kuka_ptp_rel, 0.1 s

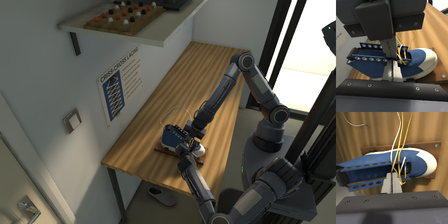R joints -17 44 15 105 -66 43 173, 491 -22 124, 36 -3 -93, -93 7 -36, 3. L joints 52 83 70 106 -55 28 -89, 495 11 116, 21 -89 -41, -82 6 -56, 2. Torso joints 535. Base. Camera 363 818 1047, 21 -73 -65, -96 -28 0

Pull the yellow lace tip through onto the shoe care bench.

R: GRIP(12.7)
L: GRIP(3.1)
